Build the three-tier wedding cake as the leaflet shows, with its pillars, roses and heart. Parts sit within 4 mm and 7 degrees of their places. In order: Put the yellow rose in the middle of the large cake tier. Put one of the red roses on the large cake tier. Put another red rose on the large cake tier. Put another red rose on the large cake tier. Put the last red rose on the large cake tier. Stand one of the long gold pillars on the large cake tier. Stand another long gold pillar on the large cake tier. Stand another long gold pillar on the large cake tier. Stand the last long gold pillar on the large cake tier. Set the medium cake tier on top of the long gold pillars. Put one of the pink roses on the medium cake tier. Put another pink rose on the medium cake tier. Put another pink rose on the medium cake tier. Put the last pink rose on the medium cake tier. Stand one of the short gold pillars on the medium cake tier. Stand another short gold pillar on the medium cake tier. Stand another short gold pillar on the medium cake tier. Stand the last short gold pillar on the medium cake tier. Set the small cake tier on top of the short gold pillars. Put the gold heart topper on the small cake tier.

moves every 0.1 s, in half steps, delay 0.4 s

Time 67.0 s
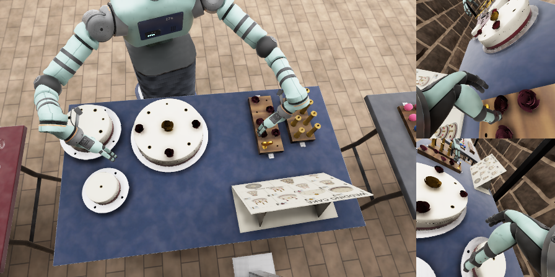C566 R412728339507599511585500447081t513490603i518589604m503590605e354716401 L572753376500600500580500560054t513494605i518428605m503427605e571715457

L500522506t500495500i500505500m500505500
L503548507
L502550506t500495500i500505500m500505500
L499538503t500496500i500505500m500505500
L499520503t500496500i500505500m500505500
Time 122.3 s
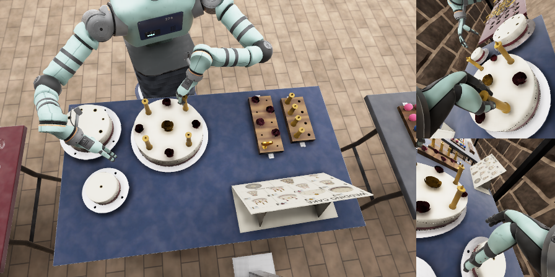C566 R412728339507599511585500447081t513490603i518589604m503590605e354716401 L484733399500600501562500579011t512473605i519451606m503448605e563711446

Rt500502501i500498501m500497500 L501496502t503486496i498511496m501504498
Rt500508501i500492501m500492500 Lt501495499i499504499m500502500
Rt500505501i500494501m500499500 L501496502t500501500i500499500m500499500
Rt500514503i500491502m500495501 Li501499500
Rt500504500i500498500m500496500 Lt500501500i500498500m500498500
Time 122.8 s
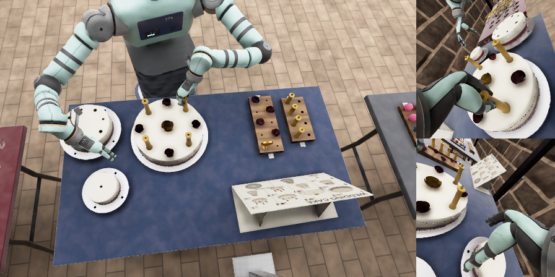C566 R412728339507599511585500447081t513490603i518589604m503590605e354716401 L484734399500600501562500579011t512474605i519451606m503448605e564711446

Ri500497500 Lt500502500i500498500m500497500
Ri500500499m500496500 Lt500505499i500493499m500494499
Rt500503500i500498500m500498500 Lt500509499i500488499m500490500
Rt500516501i500490501m500493500 Lt500513499i500485499m500486500
Rt500502500i500499500m500499500 Lt500516500i499484499m500484500
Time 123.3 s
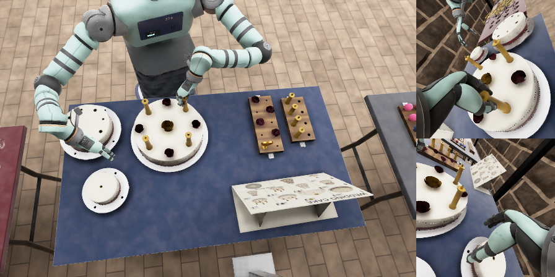C566 R412728339507599511585500447067t513501606i518579606m503582606e354716401 L484734399500600501562500579016t512476605i519448606m503446606e564711446

Rt500495499i500503499 Lt500517500i499483500m500482500
L501492502t500517500i499484500m500483500
L501466502i500489500m500490500
L501436502
L499418496500496504500
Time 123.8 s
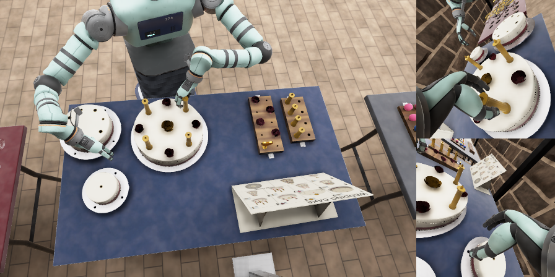C566 R412728339507599511585500447056t513507605i518574606m504577606e354716401 L484734399500600501562500579050t512492605i518430605m503428605e564711446

L497414486502490510500e494454485
L496426478505482518500
L496440474505476524500
L498448473503474525500
L501450474505472524500
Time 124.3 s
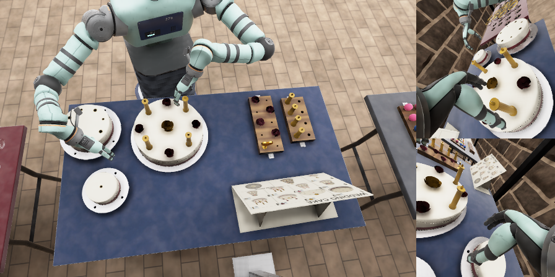C566 R412728339507599511585500447066t513500604i518579605m504578606e354716401 L484720398497600501560501580078t512506604i518416605m503416605e563699442

L497450475504472522500
L494452479502474521500
L494458483501478519500
L493468488501482513500
L496482495500490506500
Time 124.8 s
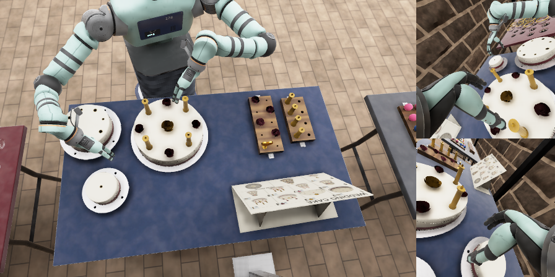C566 R412728339507599511585500447066t513500604i518579605m504578606e354716401 L482704390476597503538507592078t512506604i518416605m503416605e562693441

hold
hold
hold
hold
R501496504
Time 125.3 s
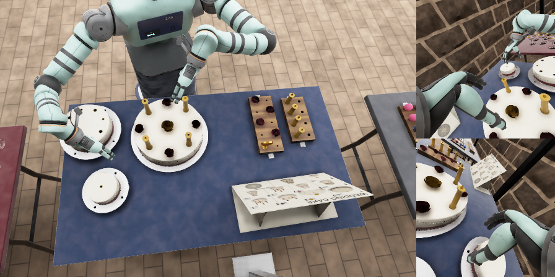C566 R412728339507599511585500447066t513500604i518579605m504578606e354716401 L480697386464593499522509597078t512506604i518416605m503416605e561689439

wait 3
B497496504
B491489510
R498494505 B484482517
B477475523
L493494505 B472468530
B468462535
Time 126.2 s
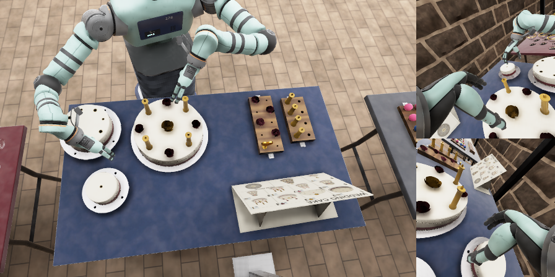C566 R413728339507599511585500447066t513500604i518579605m504578606e353716400 L480697386464593499521509597078t512506604i518416605m503416605e559690442

B464458539
B460454543
B459451545
B458449547
B457449547
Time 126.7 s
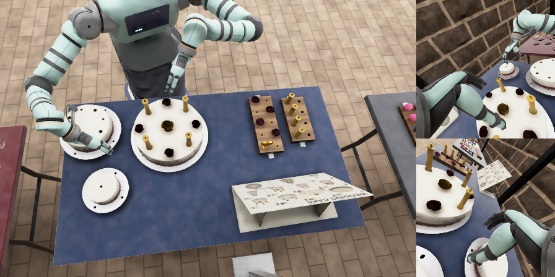C566 R409727344506599511590500457066t513500604i518579605m504578606e342716397 L471696398465593495511510599078t512506604i518416605m503416605e542689463

B458450546
B460452544
R503498501 B462455541
B465460537
B470465533
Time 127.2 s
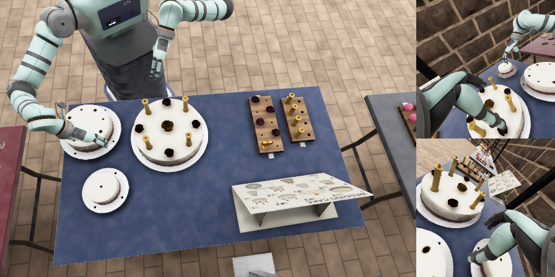C566 R402727349504599512596500474066t513500604i518579605m504578606e327716390 L453697413466593489493510599078t512506604i518416605m503416605e512690491

B475471527
B481478521
B487485514
B493493507
hold
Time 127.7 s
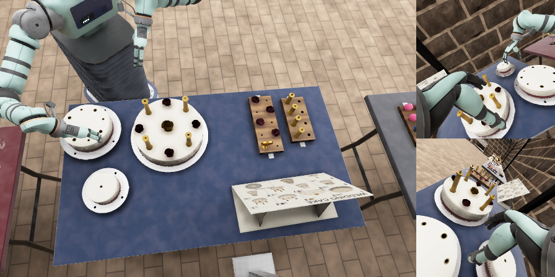C566 R396727353502599513599500488066t513500604i518579605m504578606e317716383 L437696424468593484479510597078t512506604i518416605m503416605e486690508

hold
hold
hold
Rm500502500
Rm500514499
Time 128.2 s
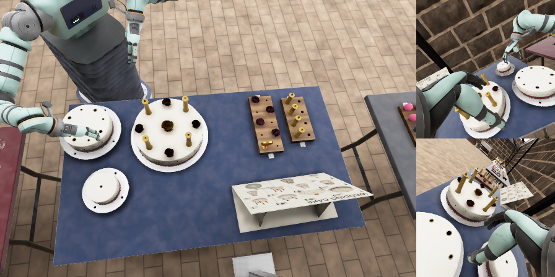C566 R395728354501599513600500492066t513500604i518579605m504578606e315716381 L434697426469593483475510596078t512506604i518416605m503416605e481690512

Rm500515498
Rm500515497
Rm500515495
Rm500515494
Rm500515493
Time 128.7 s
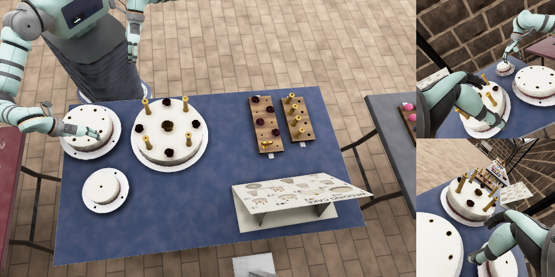C566 R395727354501599513600500492070t513500604i518579605m503586605e315716381 L433697426469593483475510596078t512506604i518416605m503416605e481690511

Rm500513493
Rm500509495
Rm500507497
Rm500505498
Rm500505498
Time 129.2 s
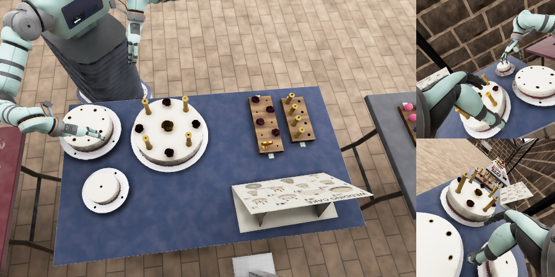C566 R395727354501599513600500492081t513500604i518579605m503610597e315716381 L434697426469593483475510596078t512506604i518416605m503416605e481690511

Rm500505497
Rm500505496 Lm500493499
Rm500505496 Lm501491498
Rm500504496 Lm501491498
Rm500503497 Lm501491498
Rm500502498 Lm500491497
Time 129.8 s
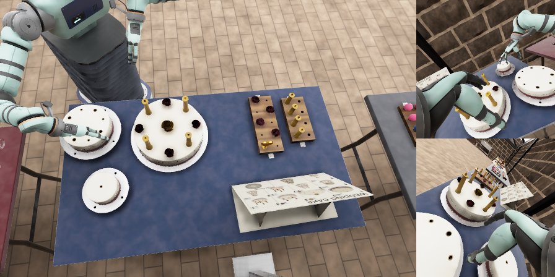C566 R395727354501599513600500492081t513499604i518579605m503623591e315716381 L434697426469593483475510596078t512506604i518416605m503415605e481690511

Lm500491497
Lm500491497
Lm500491496
Lm500492496
Lm500492495
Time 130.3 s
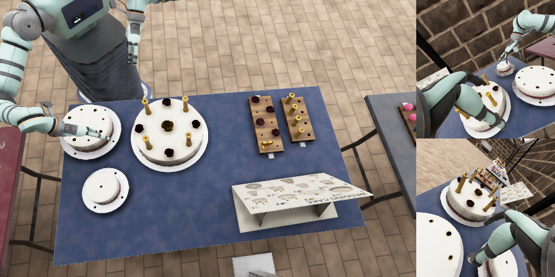C566 R395727354501599513600500492081t513499604i518579605m503628586e315716381 L434697426469593483475510596081t512506604i518416605m504401602e481690511

Lm500493496
Lm500494497
Lm500496498
R499496503 L499500503498498501500t500499500m500497498
R489500498505508496500 L490518497496492506500m500497498
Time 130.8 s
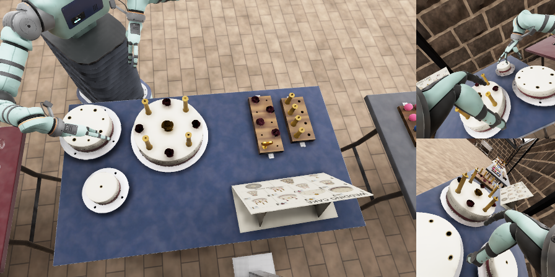C566 R395727354501599513600500492081t513499604i518579605m503628586e315716381 L434697426469593483475510596081t512506604i518416605m504387596e481690511

R475506490512516493500 L480538493494486511500
R466512483518518491500 L470550490491480516500m500498499
R462516478520520490500 L465560488490474519500m500498499
R460520473522522490500 L465564486490474519500m500498499
R459522471523522487500 L463564486490474519500m500498499
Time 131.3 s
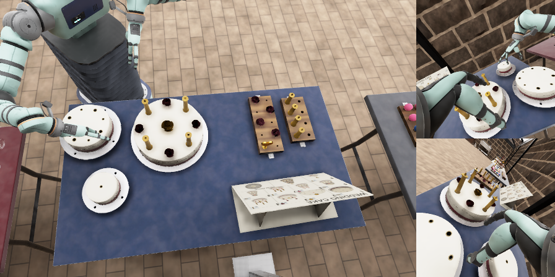C566 R394728353504599516599498487081t513499604i518579605m503628586e312717383 L432700425467592479471511595081t512506604i518416605m504381592e481694511

R461528470525520486500 L463566486488474519500m500498499
R461532470525516488500 L463568486488474519500m500498499
R461534472525514488500 L463568486488474519500m500498498
R462538474526514490500 L460568485488474519500m500497498
R462542478528514489500 L460570485488474519500
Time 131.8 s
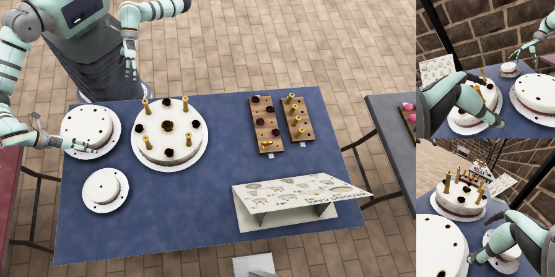C566 R383734346520592534594492467081t513499604i518579605m503628586e305722387 L422717420458583462447511584081t512505604i518416605m504378591e475712508

R465544486528512489500 L460570485487474518500m500498498
R466546494529508491500 L459570483487474518500m500498498
R467548502531506490500 L459572483486474520500m500498498
R470548511531506490500 L460574485486474520500e433558509
R474548521529504493500 L462572485487476518500
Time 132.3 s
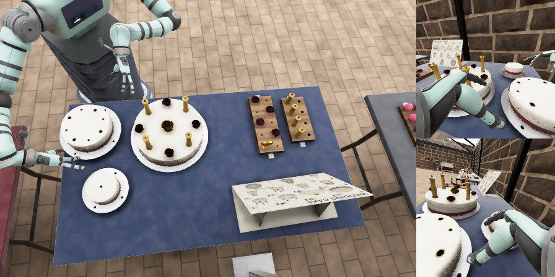C566 R373745339535577553588493452081t513499604i518579605m503628586e304727390 L411737414455569443426507567081t512505604i518416605m504373588e460737506

R479542523526502496500 L467560487490480514500
R483530524520500497500 L476544492492486512500
R491514516 L489522498494492507500
hold
R501496504501500502500
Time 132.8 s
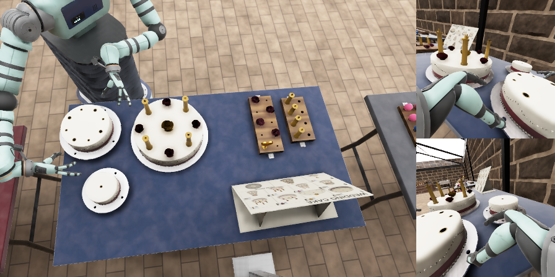C566 R365759341545555570584500446081t513499604i518579605m503628586e306732392 L400757409460554426412499547081t512505604i518416605m504371586e441753509

hold
hold
R501518502 L501518502
R503538503 L503540501
R503542503 L504546500e486512514
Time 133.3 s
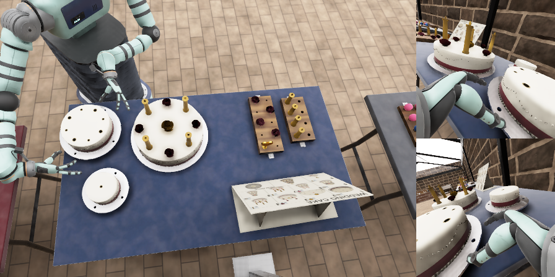C566 R364762343545550574584503446081t513499604i518579605m503628586e306733393 L398762408462550422410497542081t512505604i518416605m504371586e438754510

R504536505 L500538500
R504522511 L496522495
R508510516 L494510489
R510502520 L492502484
R510498522 L489498483
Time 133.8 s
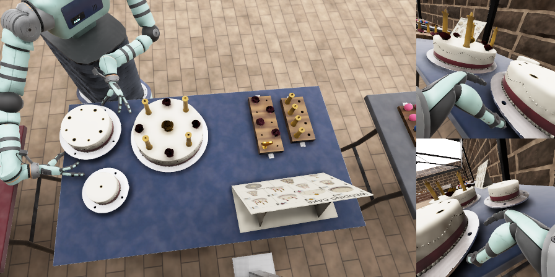C566 R364770343545550574584503447081t513499604i518579605m503628586e311734392 L399771407462550422410497542081t512505604i518416605m504371586e435757512

R510496522 L490498485
R510494520 L492496486
R507494512 L495496493
hold
hold
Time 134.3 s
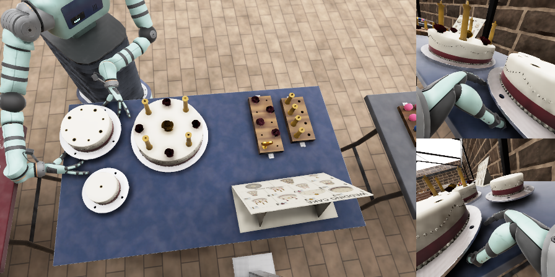C566 R367773347545550574584503446081t513499604i518579605m503628586e308738396 L397773403462550422410497543081t512505604i518416605m504371586e432756508

R500492504 L501492502
R500488504 L500488500
R501484504 L498486501e503494490
R501482504 L498482501e505494490
R500478504 L498478501
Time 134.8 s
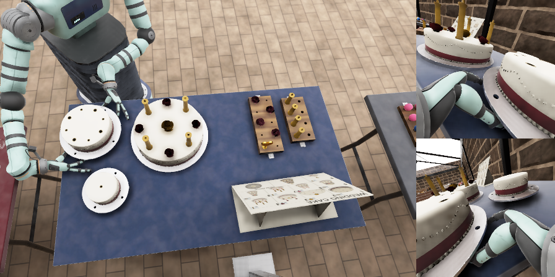C566 R368773349545550574584503446081t513499604i518579605m503628586e307739397 L396773401462550422410497543081t512505604i518416605m504371586e431756507

R500472506 L498472501
R503464507 L498466501
R502462506 L498464501
R500474504 L498474501
hold
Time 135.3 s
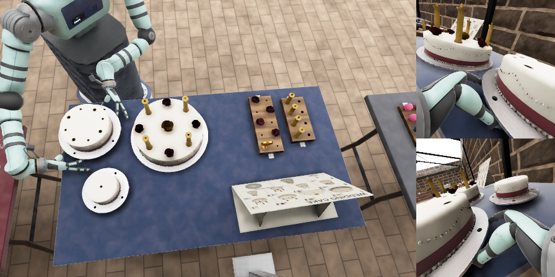C566 R368769350545550574584503447081t511500604i517579605m503628586e304738397 L396769401462550422410497543081t511505604i517416605m504371586e432755506

hold
hold
R502478506e504500499 L499478503e502492489
R500456506 L499456503e501490485
R500430506 L498430501e495490481
R502412506 L498412501e492488473
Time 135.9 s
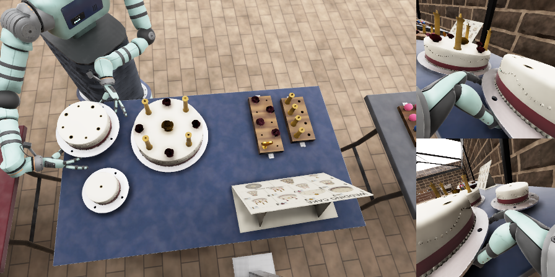C566 R368764350545550574584503447081t510500604i517579605m503628586e303737397 L396765401462550422410497543081t510505604i517415605m504371586e432755506

R506404504 L504404500e493484471
R515404505 L515406501e512472465
R533412507499504498500 L536414499500502500500e539460468
R548420507499506498500 L555420498500504500500e550460479
R559424508500506500500 L566424498499506498500e548464486
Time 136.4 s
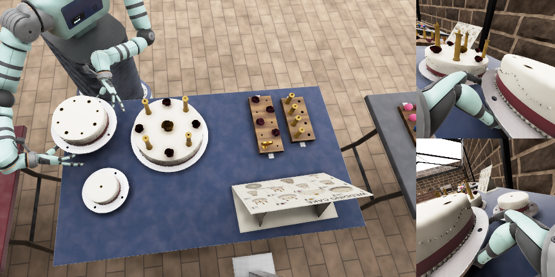C566 R368749350545550574584503446081t510500604i517579605m503628586e298731395 L396749401462550422410497543081t510505604i517415605m504371586e431752501

R563428508498506501500 L570430499499506498500e550466492
R566436509497506499500 L576438497500506500500e555464498
R570448510499508498500 L580448497500506500500e547470506
R576468509499508498500 L588468496499506498500e548476520
R583486509499508498500 L595486496499508498500
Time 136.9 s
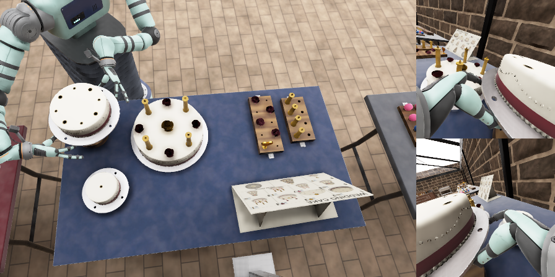C566 R380728350548550572582503444081t510499604i517579605m503628586e301724390 L409728400459550424411497546081t510505604i517415605m504371586e444743497

R587494510500510500500 L599496496500508500500
R588496511498510501500 L601498496498508501500
R588494511497510499500 L601496496497508499500
R587494510497510499500 L599496496499508498500
R585496510497508499500 L597496497500508500500
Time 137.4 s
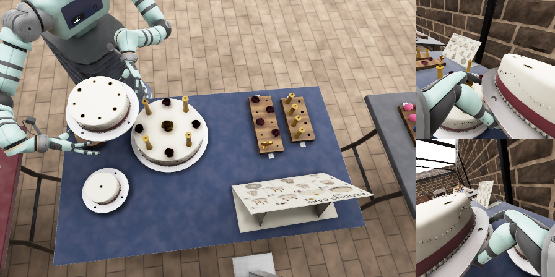C566 R400720351552550569579503438081t510499604i517579605m503628586e312723385 L433720399454550427415497552081t510505604i517415605m504371586e458736503

R588498511499508498500 L599496496500506500500
R588498511500510500500 L599498496499506498500
R588498511498510501500 L599498496497508499500
R588500511497510499500 L597500497497508499500
R582506512497508499500 L591506497500506500500
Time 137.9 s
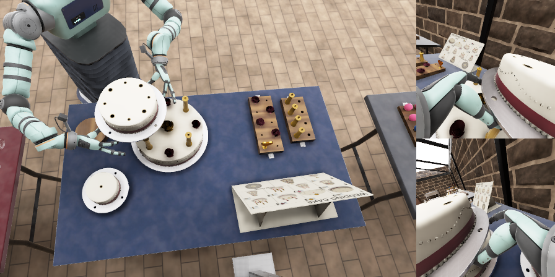C566 R424720352558550565574502433081t510499604i517579605m503628586e329724383 L461721397448550431419497559081t510505604i517415605m504371586e469727510

R553516510498506501500 L559516499
R524524508 L523522500499500498500
R505514507 L503512501
hold
hold
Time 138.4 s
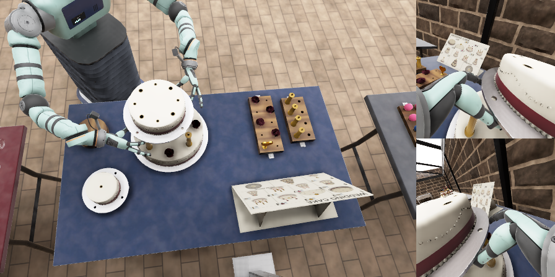C566 R447723353562550560569502427081t510499604i517579605m503628586e345723384 L487723396443549434424498564081t510505604i517415605m504371586e473720509

L499496503
hold
R501494504
hold
R500496506 L496494501
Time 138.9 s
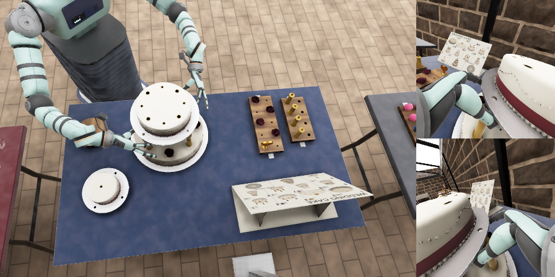C566 R448726353563550559568502427081t510499604i517579605m503628586e345725385 L488727395443550434424498564081t510505604i517415605m504371586e472721509

R502506506 L497504503
R501518504 L497516503
R501520504500500500500 L498518501
R502516506 L498516501
R500512506 L497514503
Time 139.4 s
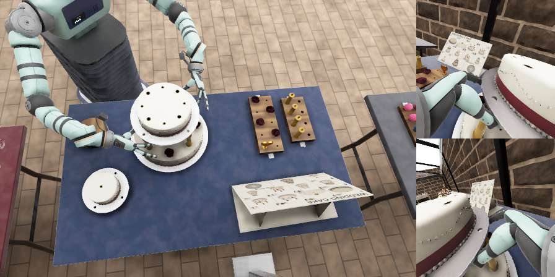C566 R448727353563550559568502427081t510499604i517579605m503628586e345725385 L488727395444550434424498564081t510505604i517415605m504371586e472721509

R500510504 L495512504
R499508503 L498508505
R496506501 L500504506
hold
L500498504
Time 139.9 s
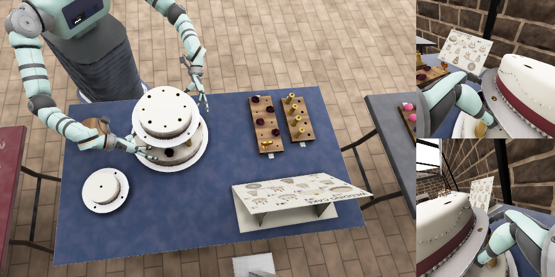C566 R449733353563550560568502427081t510499604i517579605m503628586e346728386 L489733395444550434424498564081t510505604i517415605m504371586e471724509

hold
hold
hold
R499496503 L499496503
R496496500 L504496509
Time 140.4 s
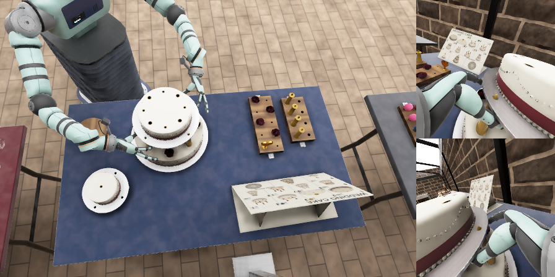C566 R448735353563550559568502427081t513499604i518579605m503628586e346728387 L489735396444550434423498564081t512506604i518415605m504371586e470724509

R492496497 L513496518
R486496490 L527492537501502497500
R478494483 L538484556500508496500
R472494478 L542470570502516493500
R467496474497500499500 L539454575504524488500
R461494472496496500500 L536446576502528484500
R458494469496492500500 L533444575502530482500
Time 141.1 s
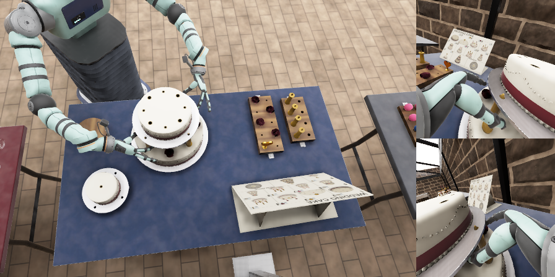C566 R446735351563550559568502427081t513499604i518579605m503628586e345727386 L493734401443551435424499565081t512506604i518415605m504371586e473724514

R463496471497492499500 L532444578504532481500
R472502477502492499500 L531446580504532481500
R483502483 L529448581502530482500
L528448584501530480500
L526448586503530480500
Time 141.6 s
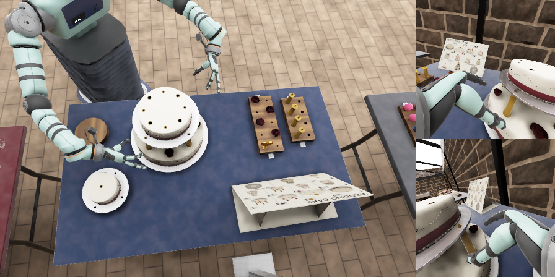C566 R436734342561551560571499429081t513499604i518579605m503628586e342725384 L504722422437560451442506581081t512506604i518416605m504371586e480715523

L525448587502530478500
L519456578501526480500
L513464563501520485500
L507476542503514490500
L503488518
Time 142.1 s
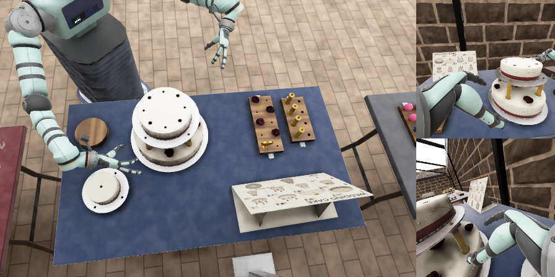C566 R433735339559550563573500431081t513499604i518579605m503628586e344723384 L512709445439573470469513594081t512506604i518416605m504371586e484704530

hold
L496496501500500500500
hold
hold
hold
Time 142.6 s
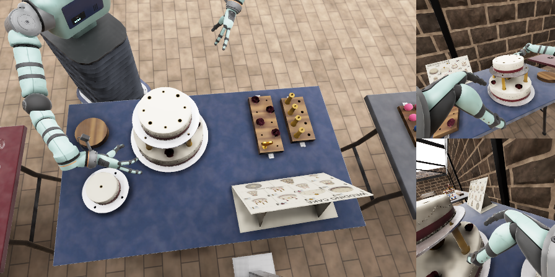C566 R433735339559551563573500431081t513499604i518579605m503628586e344723384 L515703457443579478484515597081t512505604i518416605m504371586e485699532

hold
R496498501 L496498501
L494498502
R496496501
hold
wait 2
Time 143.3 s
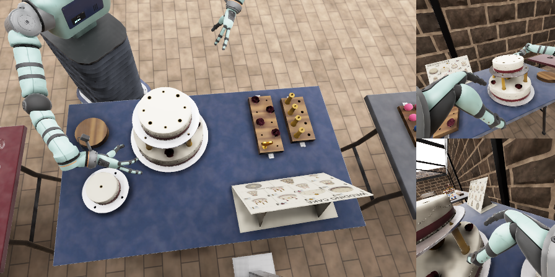C566 R433735339559551563573500431081t513499604i518579605m503628586e343724384 L515703457443579478484515597081t512505604i518416605m504371586e485699532

B503503497
B509509492
B516516486
B523523480
L507502502 B529528474
B534533470
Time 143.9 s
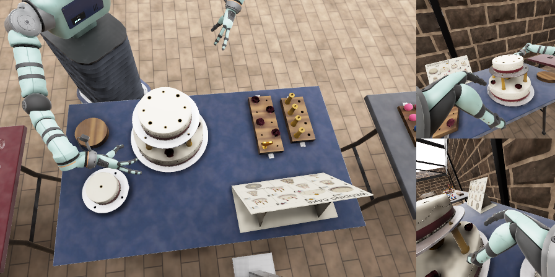C566 R433735338560550562572500431081t513499604i518579605m503628586e345723384 L515703456443579479484515598081t512505604i518416605m504371586e488699531

B539537466
B543540463
B545543460
B548545458
B549546457
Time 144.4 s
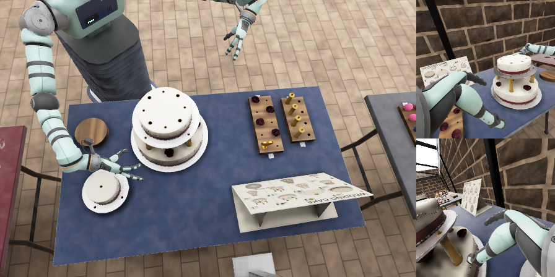C566 R438735332565551556565500424081t513499604i518579605m503628586e355723386 L531703441441579484493515599081t512505604i518416605m504371586e512699517

B549547457
B548546458
B546543460
B543541462
B540538465
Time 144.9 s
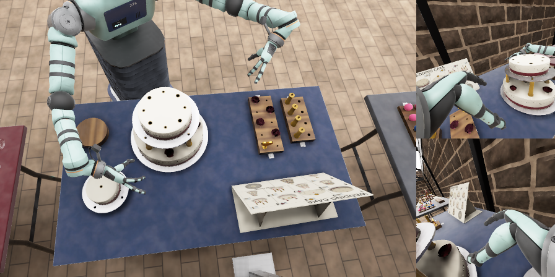C566 R444735321573551545552500415081t513499604i518579605m503628586e371723387 L554703414439579494509515598081t512505604i518416605m504371586e547699491

B535534469
B530529474
B524523478
B518517484
B511511490
